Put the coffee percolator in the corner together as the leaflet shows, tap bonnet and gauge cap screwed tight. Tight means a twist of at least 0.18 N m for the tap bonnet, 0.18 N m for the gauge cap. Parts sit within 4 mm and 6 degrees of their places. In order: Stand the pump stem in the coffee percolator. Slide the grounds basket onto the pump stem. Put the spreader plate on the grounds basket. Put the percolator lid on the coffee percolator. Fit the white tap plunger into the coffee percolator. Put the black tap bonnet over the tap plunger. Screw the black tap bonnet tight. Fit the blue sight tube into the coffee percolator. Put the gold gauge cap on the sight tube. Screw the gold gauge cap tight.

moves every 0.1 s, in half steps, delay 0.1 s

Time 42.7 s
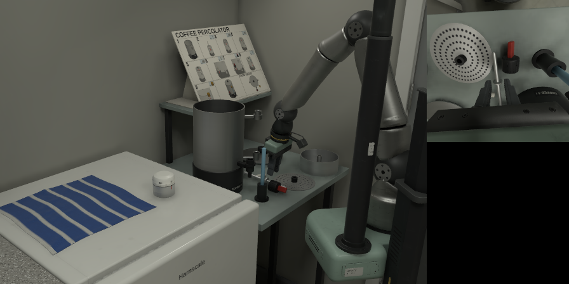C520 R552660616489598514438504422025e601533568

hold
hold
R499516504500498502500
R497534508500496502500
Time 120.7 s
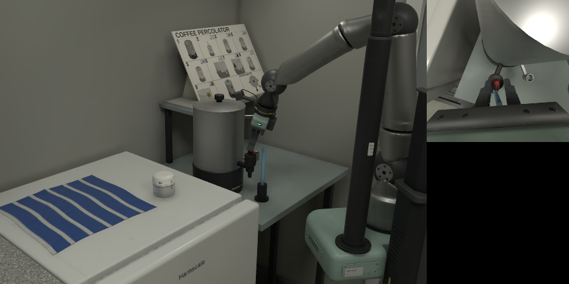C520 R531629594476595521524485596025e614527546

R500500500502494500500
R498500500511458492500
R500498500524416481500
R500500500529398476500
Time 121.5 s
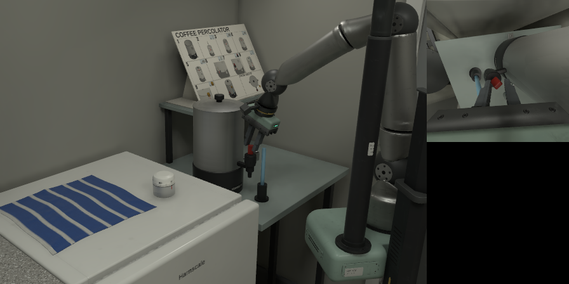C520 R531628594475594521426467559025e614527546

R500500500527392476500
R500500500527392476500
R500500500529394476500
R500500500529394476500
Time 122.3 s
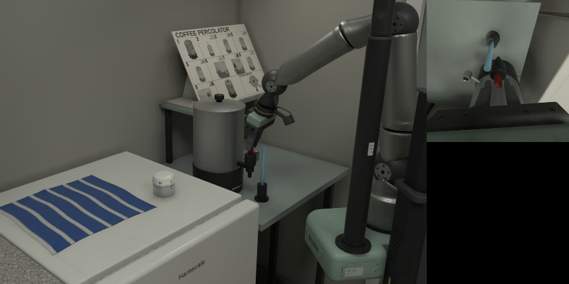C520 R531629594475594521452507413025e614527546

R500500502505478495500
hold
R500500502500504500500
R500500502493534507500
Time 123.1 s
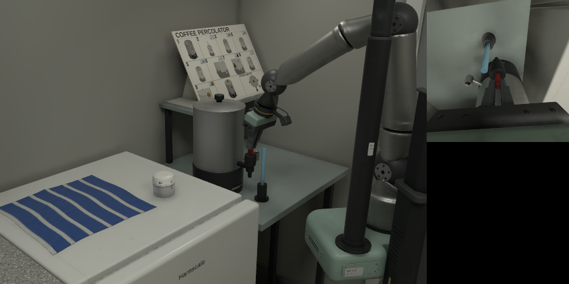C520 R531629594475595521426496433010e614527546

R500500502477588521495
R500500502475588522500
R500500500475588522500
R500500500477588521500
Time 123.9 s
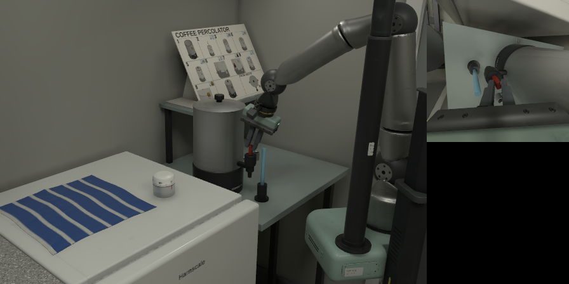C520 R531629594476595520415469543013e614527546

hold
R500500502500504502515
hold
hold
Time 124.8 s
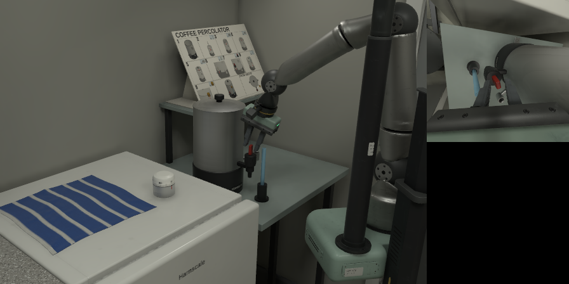C520 R531629594475595521417468545028e614527546

R527464490488524488500
R530494498479542481500
R528500498475550481500
R523498495473548484500
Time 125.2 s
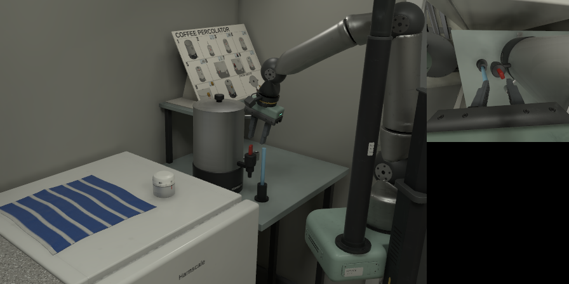C520 R536622593487598517425479562034e616526544

R520504497476540487500
R518510497483530492500
R512508496491516495500
hold
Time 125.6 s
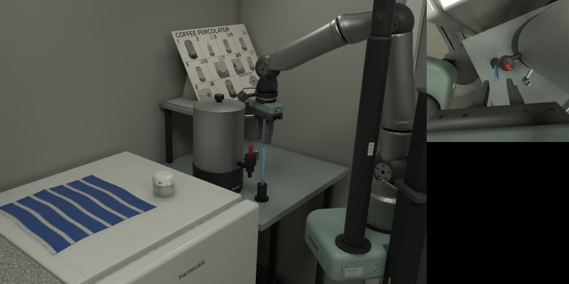C520 R541622592499600502447498585034e613527549

hold
R500500500
R500504500
R500518500
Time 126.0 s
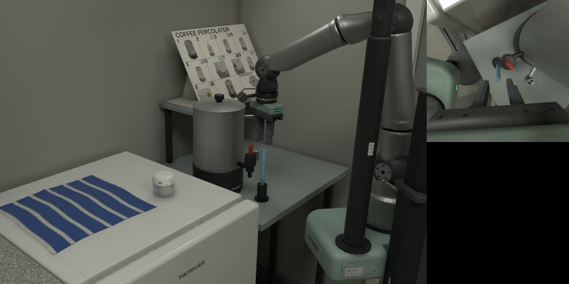C520 R541623592500600500448500586034e612527550

R500530500
R500534500
R500530500
R500518500
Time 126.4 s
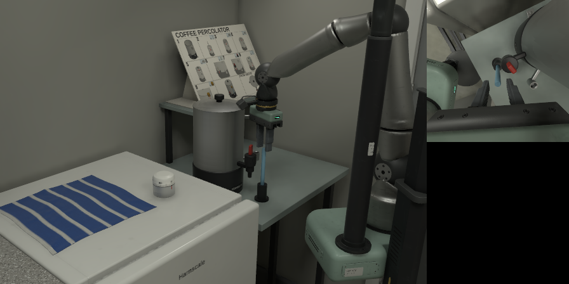C520 R541629592500600500448500586034e611528552

hold
hold
R500500500500500500466
hold
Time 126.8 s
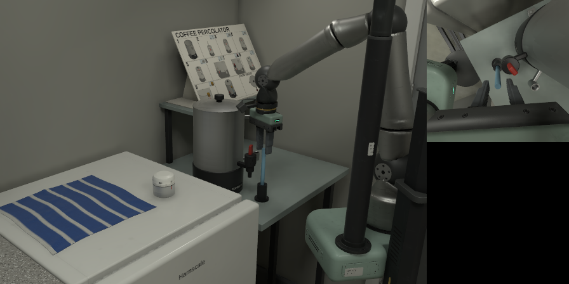C520 R541631592500600500448500585033e610528552

hold
hold
R500496500
R500480500
R500462500
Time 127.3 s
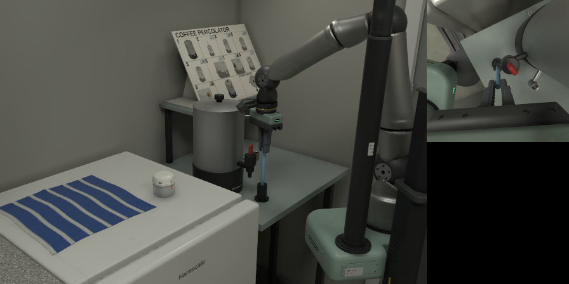C520 R541630592500600500448500585012e610528552

R500450500
R500448500
R502454500
R500462500
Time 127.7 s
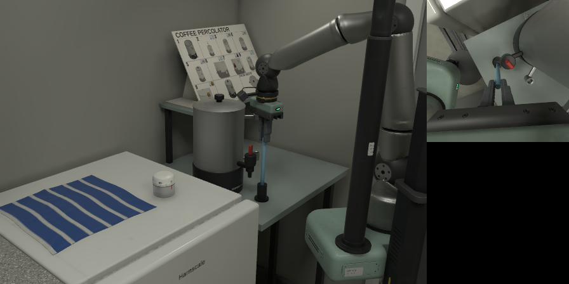C520 R541622592500600501448499585012e613527549

R500478502
hold
R500500500
hold
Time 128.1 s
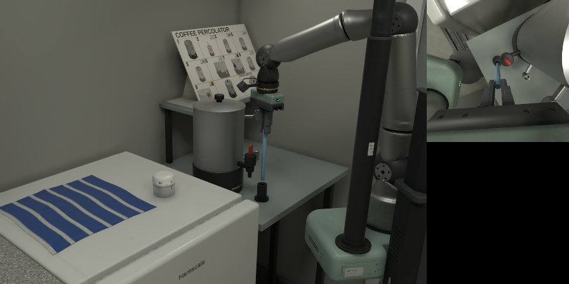C520 R541615592500600500448500586012e614527547

R500496500
R501474508
R502448516
R505428522
R506416525
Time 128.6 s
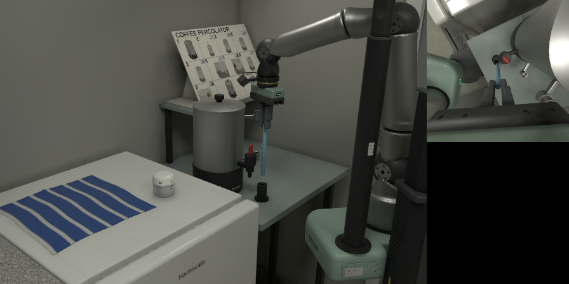C520 R541609593500600501448499585012e615527546

R504412528
R500410528
R496410531
R494412531
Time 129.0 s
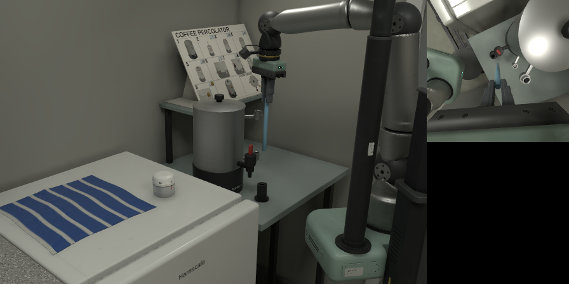C520 R542589599500600501448499585012e616527546

R495412533
R493414535
R488424546
R484438555
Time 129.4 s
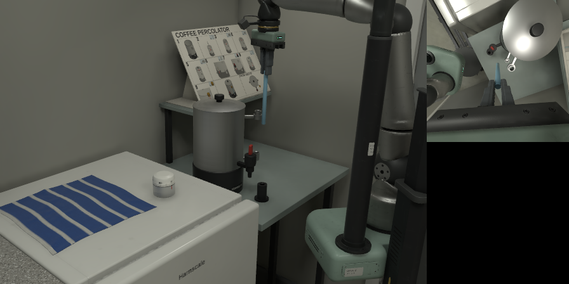C520 R541569607500600501448499586012e612528552

R485468553
R488494542
R493502523
hold
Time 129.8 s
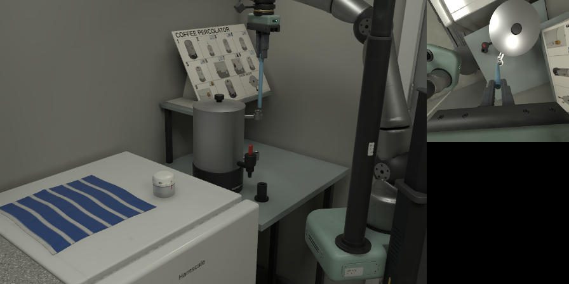C520 R538561617500600500448500586012e605531563

hold
hold
R498508502
R498516502
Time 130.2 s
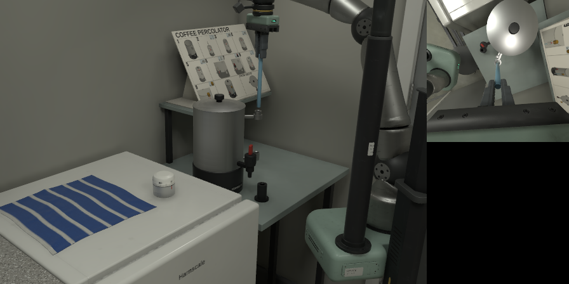C520 R538561618500600501448500585012e604531564

R498520500498500502500
R500524500
R500530500500500500500
R498538500
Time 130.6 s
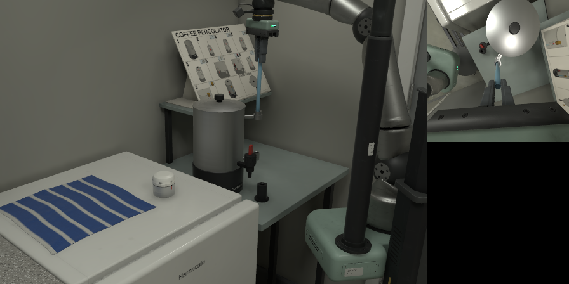C520 R538565619499600500448500585012e605531563

R500554500
R500566500
R500572500
R500574500
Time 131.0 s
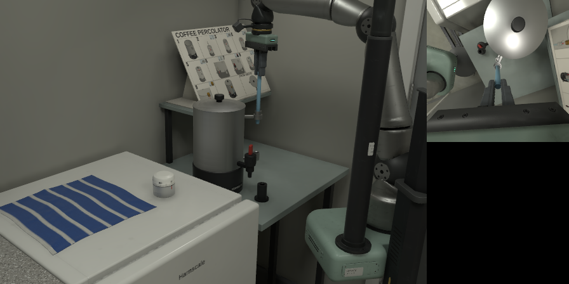C520 R538575619500600500448500585012e607530561

R500572500
R500568500
R500558500
R500546500
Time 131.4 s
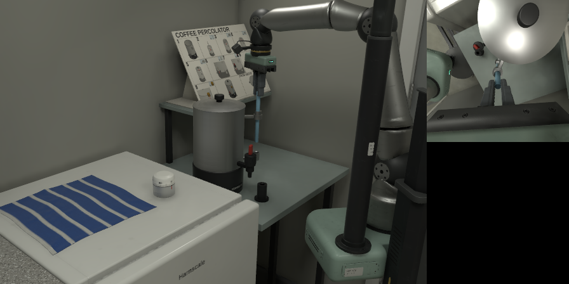C520 R538594618500600500448500585012e607530561

R500534500
R500526500
R500524500
R500522500
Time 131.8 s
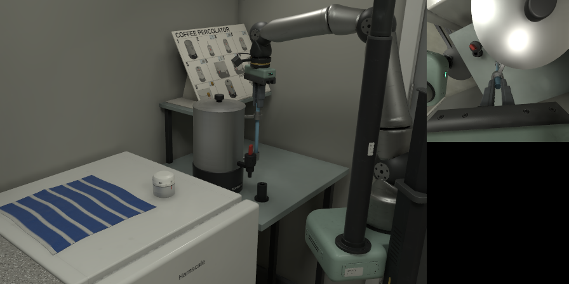C520 R538602618499600500448500585012e607530561

R500514500
hold
hold
R500502500500500500515
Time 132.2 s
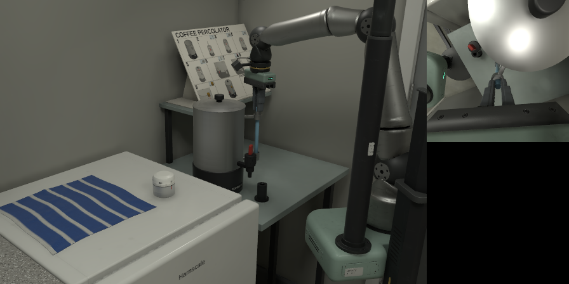C520 R538605618499600500448500585012e607530562

hold
hold
hold
hold
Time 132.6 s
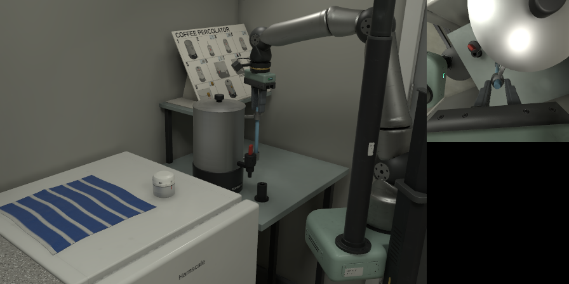C520 R538605618499600500448500585027e607530562

hold
hold
hold
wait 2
R504472501498500502517
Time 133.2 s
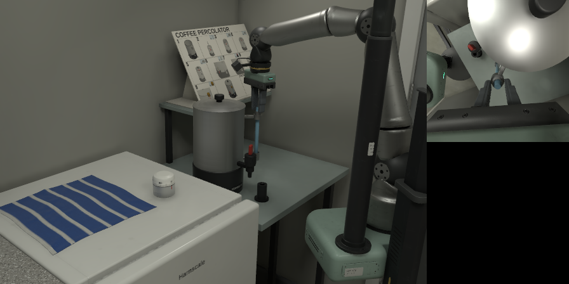C520 R538605618499600500448500585027e607530562

R511452509497500505500
R536478525494498513500
R553520543489496520500
R541554547483494525500
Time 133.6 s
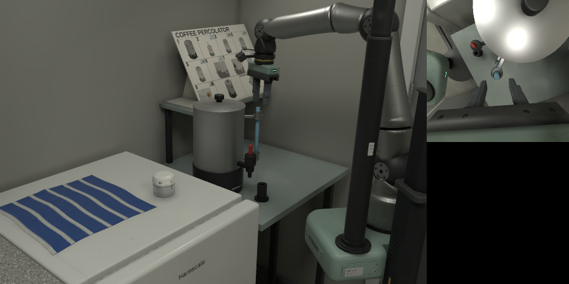C520 R541599621494600497448499585044e609529560

R510578545480494529500
R487588538480494529500
R474590534480494529500e482528573
R466590531480494529500
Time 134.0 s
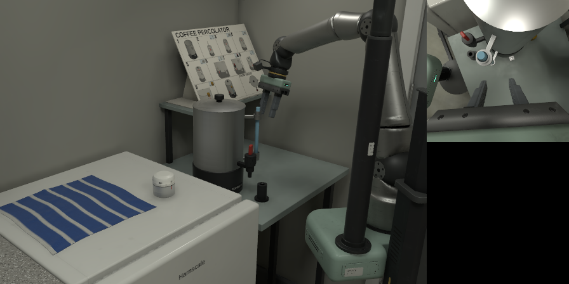C520 R545615631474595483444500583044e610532571

R462588530480494529500
R460584530478494531500
R458584528478494531500
R455582527478494531500
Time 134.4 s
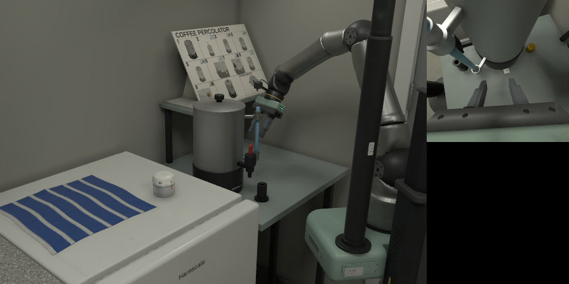C520 R537634638455583466440500580044e607543591

R451580525476494530500
R447576528476494530500
R441570528478494529500
R429558528479494525500
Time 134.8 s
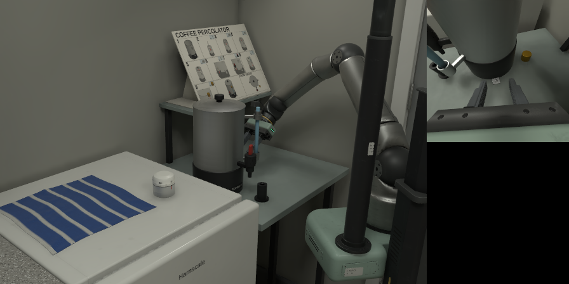C520 R526652644440563450436500577044e605563613

R417548528481494523500
R409532527484496518500
R408518523486498514500
R421510509490498512500
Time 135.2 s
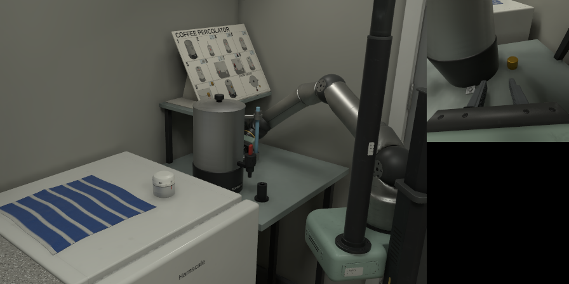C520 R512663650434546440433500574044e596590626

R439508500493498509500
R465502497497500505500
hold
hold
